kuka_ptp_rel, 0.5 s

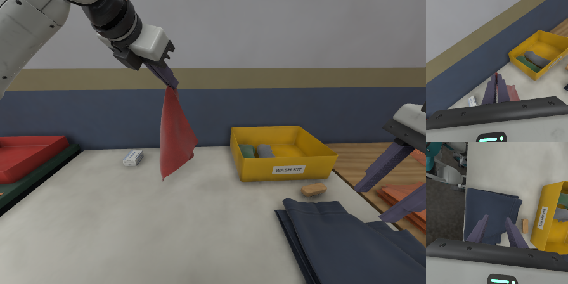R joints 96 70 -58 117 108 -112 -40, 372 -309 222, 14 10 -98, 99 4 15, 50. L joints 103 29 -57 90 65 -91 24, 617 112 397, 76 -21 -61, -41 -89 -20, 5. Torso joints 285. Base. Head 0 29. Camera 161 0 461, 88 0 -48, 0 -100 0

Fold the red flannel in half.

R: PTP_REL {A1 0.04, A2 0.36, A3 0.09, A4 0.18, A5 0.10, A6 -0.17, A7 0.35}
L: PTP_REL {A1 0.22, A2 -6.55, A3 -0.26, A4 -5.44, A5 -0.12, A6 2.38, A7 -2.34}
L: GRIP(5.6)
SET_base({forward 0.0, left 0.0, turn_left 4.44})
